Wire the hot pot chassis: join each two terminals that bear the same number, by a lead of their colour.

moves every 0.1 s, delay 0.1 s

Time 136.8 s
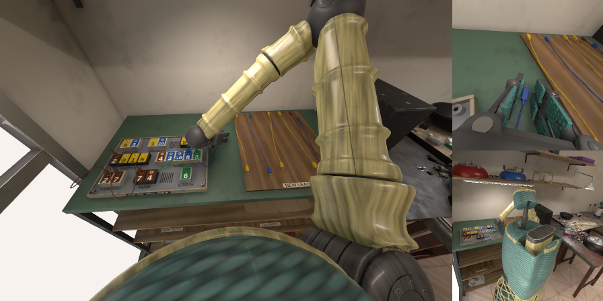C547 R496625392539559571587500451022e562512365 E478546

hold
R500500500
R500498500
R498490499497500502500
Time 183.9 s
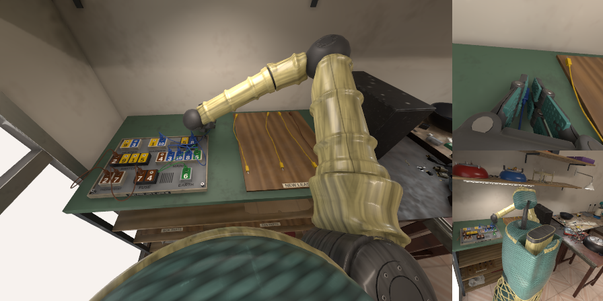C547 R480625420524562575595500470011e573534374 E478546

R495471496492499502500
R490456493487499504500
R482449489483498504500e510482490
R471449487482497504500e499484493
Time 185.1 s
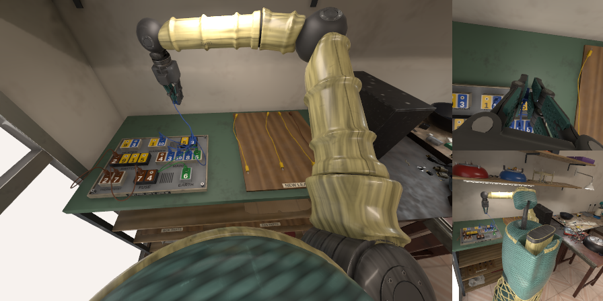C547 R440578403504599513599497489011e552523372 E478546

R445502481475494502500e443527509
R446505481475494502500e441533508
R450515482477495502500
R456528485479495502500
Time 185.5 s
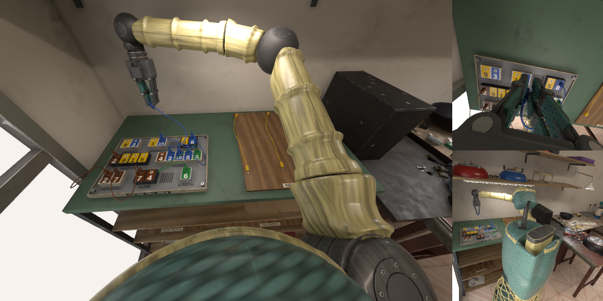C547 R419578396502598479600497499011e532532374 E478546

R462538487482496501500
R468545489486497500500
R472542489490498500500
R474533489493499500500
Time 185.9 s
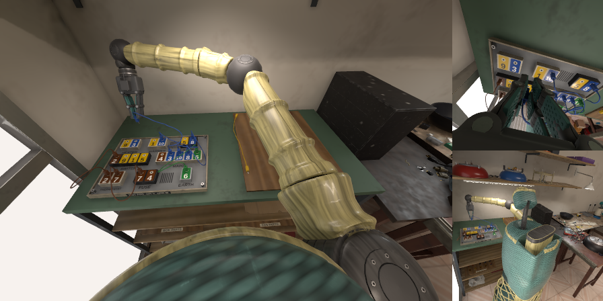C547 R400596389503587451600499506011e508552375 E478546

R479523491496499500500
R486515493498500500500
R493507496
R498502498
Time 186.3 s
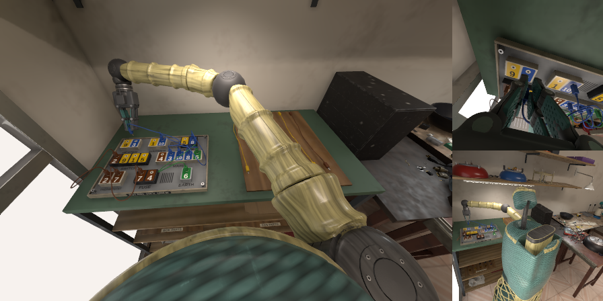C547 R392605386504584446600500507011e502558373 E478546

hold
R500500500
hold
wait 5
R500508501499500500500
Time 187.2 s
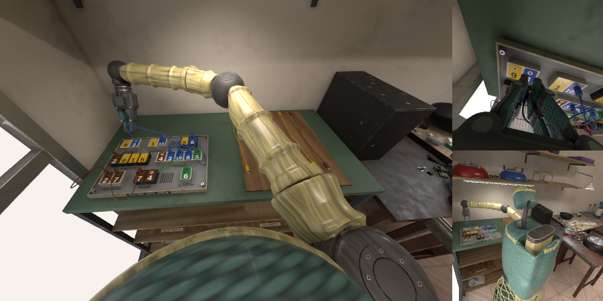C547 R391606386504584446600500507011e501558373 E478546

R501517502
R501519501
R500514500
R500510499
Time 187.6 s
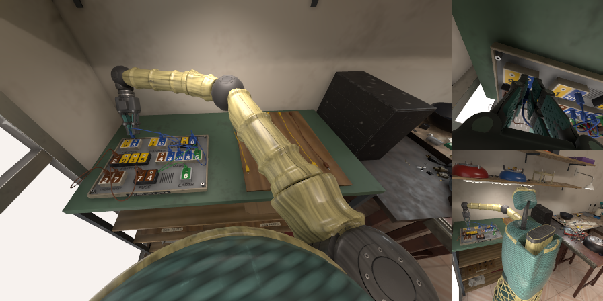C547 R392612386504583445600500507011e501562373 E478546

R500508500
R500507500
R500504499500499500500
hold
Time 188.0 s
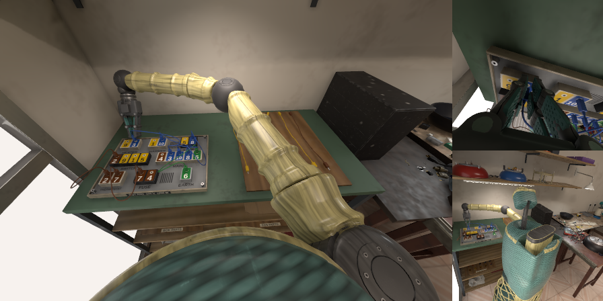C547 R392615387504583445600500506011e501563374 E478546

hold
R500505499
R500508499501500500500
R500511499
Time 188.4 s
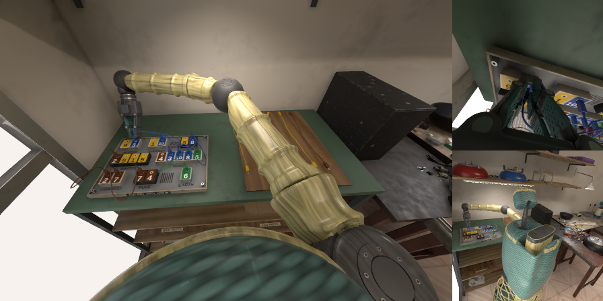C547 R392615387504583445600500507011e501563374 E478546

R500513498502500500500
R500512498
hold
R500505499501500499500
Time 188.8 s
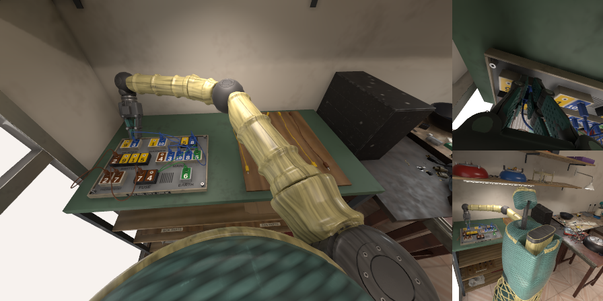C547 R391617387503584445600501507011e501564374 E478546

R500501499500500499500
R500500499
hold
hold
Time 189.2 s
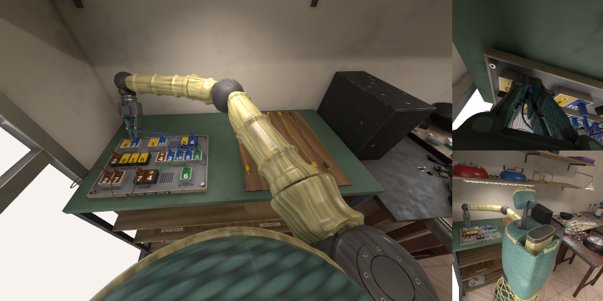C547 R392617387504584445600500507011e501564374 E478546

R500500499500499500511
hold
hold
hold
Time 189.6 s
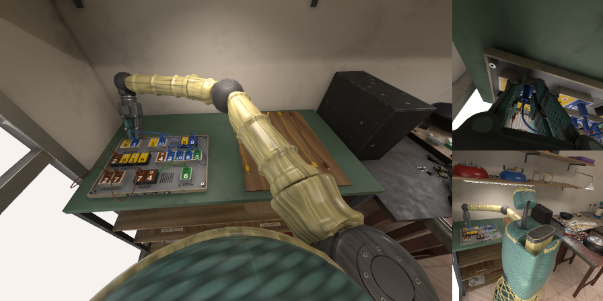C547 R392617386504584445600500508022e501564374 E478546

R500495502
R499487505
R499472510503500500504
R499455514508501501500
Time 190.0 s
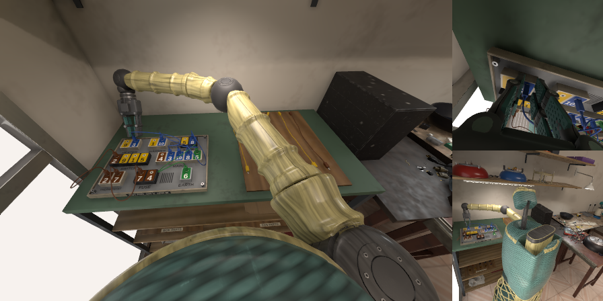C547 R391611389504585447600500508024e500560373 E478546

R501444514514500501500
R506441513519500501500
R517451512520500502500e529455499
R534467514518500502500e546465505
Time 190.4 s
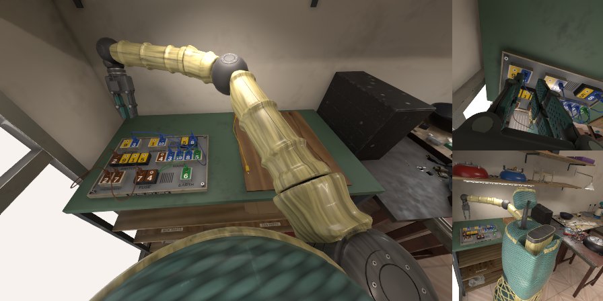C547 R393589394502594467600500507026e503545371 E478546

R548482516515500501500e557474508
R557492516513500501500
R560496515511500501500
R562497515510500500500
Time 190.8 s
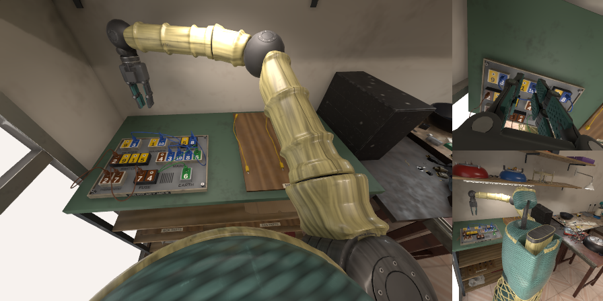C547 R415582401500599489600501507026e527532374 E478546

R561497516511500500500
R561497515511500500500e563494497
R562497515511500500500
R561498516510500500500
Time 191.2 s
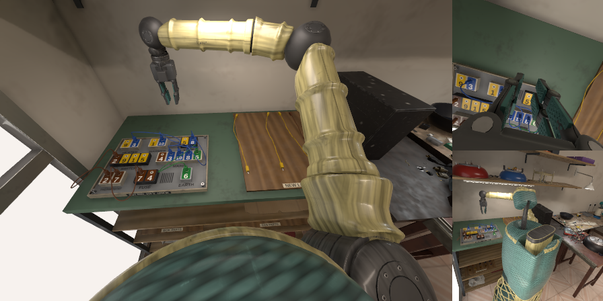C547 R446581408499600509600500507026e563527373 E478546

R560497515510501501500
R561497514511501500500e560504487
R561498515511500500500
R561501515510500500500
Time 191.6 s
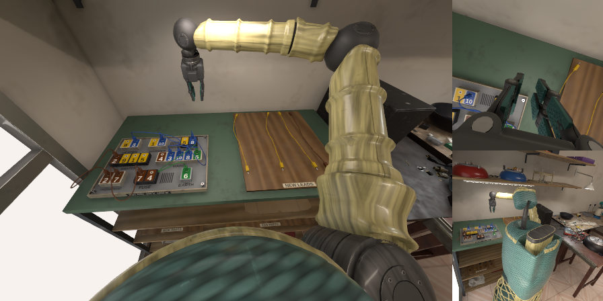C547 R470580414498597523600500506026e583527368 E478546

R561503515510500500500
R560505514510500500500
R560508514509500500500e553521478
R559510515509500500500e551525477
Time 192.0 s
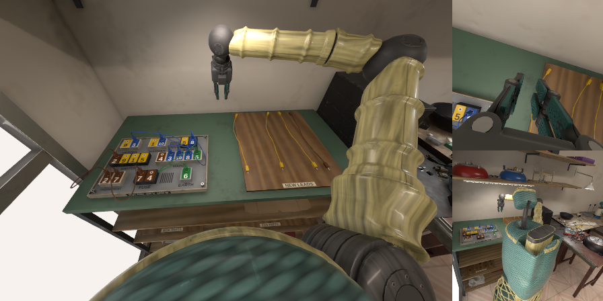C547 R498582421497592538600500507026e609532359 E478546

R560511515509501500500e550526474
R560510514509501500500
R559510513509500500500
R559510514509500500500
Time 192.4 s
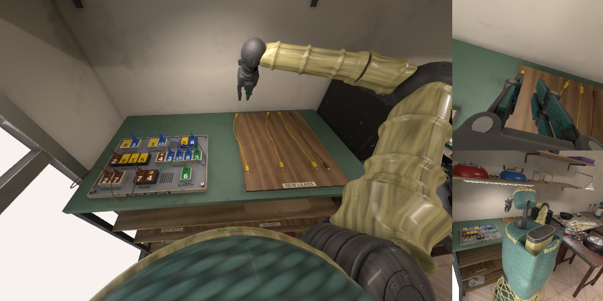C547 R528587428497585552600500506026e636547344 E478546

R560511514509500500500
R560510514509500501500
R560510514509501501500
R560511514509501500500
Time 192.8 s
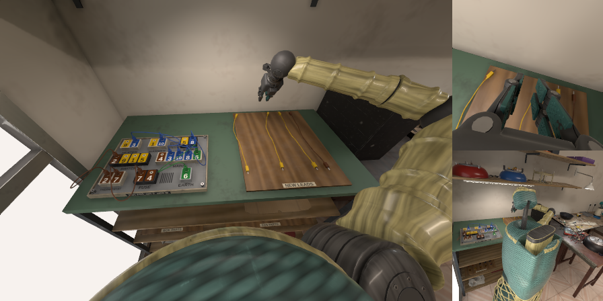C547 R551591434496578562600501506026e650557332 E478546

R559511514509500500500
R559511514509500500500
R559511513510501500500
R556513513510501500500
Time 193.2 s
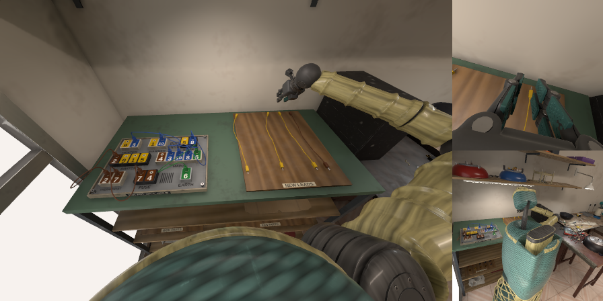C547 R578597440496569572600500506026e662571315 E478546

R547520510511500501500
R532530505512500501500
R518533501511500500500
R505528498509500500500
